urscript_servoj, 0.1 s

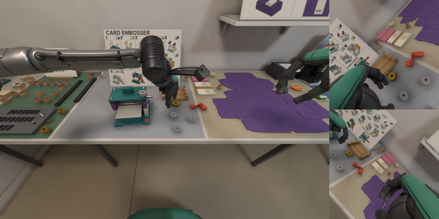R joints 110 98 -65 129 -83 79 -160, 422 -326 216, 0 0 -100, 97 24 0, 24, tips 15 27 125, 23 66 126, 6 67 126, -10 41 66, -21 39 59. L joints 117 30 -95 111 66 -72 70, 521 -24 106, -1 -1 -100, -95 30 0, 40, tips 15 -19 124, 23 -75 125, 6 -74 125, -10 -40 66, -21 -39 60. Torso joints 152. Base. Head 0 32. Camera 197 0 391, 69 0 -72, 0 -100 0
servoj([1.9142, 1.7076, -1.1286, 2.2540, -1.4507, 1.3793, -2.7879]) # right
rq_move(191) # right
set_thumb([0.015, 0.027, 0.125]) # right
set_index([0.023, 0.066, 0.126]) # right
set_middle([0.006, 0.067, 0.126]) # right
set_ring([-0.010, 0.041, 0.066]) # right
set_little([-0.021, 0.039, 0.059]) # right
servoj([2.0336, 0.5209, -1.6604, 1.9361, 1.1549, -1.2480, 1.2164]) # left
rq_move(148) # left
set_thumb([0.015, -0.019, 0.124]) # left
set_index([0.023, -0.075, 0.125]) # left
set_middle([0.006, -0.074, 0.125]) # left
set_ring([-0.010, -0.040, 0.066]) # left
set_little([-0.021, -0.039, 0.060]) # left
set_torso([0.152])
set_base([0.000, 0.000, 0.0000])
set_head([-0.0014, 0.5528])

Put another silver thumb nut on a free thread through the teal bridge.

servoj([1.9089, 1.7135, -1.1291, 2.2523, -1.4643, 1.3821, -2.7854]) # right
rq_move(190) # right
servoj([2.0243, 0.4421, -1.6830, 1.9072, 1.1030, -1.3516, 1.4125]) # left
rq_move(150) # left
set_index([0.023, -0.074, 0.125]) # left
set_base([0.000, 0.000, 0.0003])
set_head([0.0007, 0.5529])
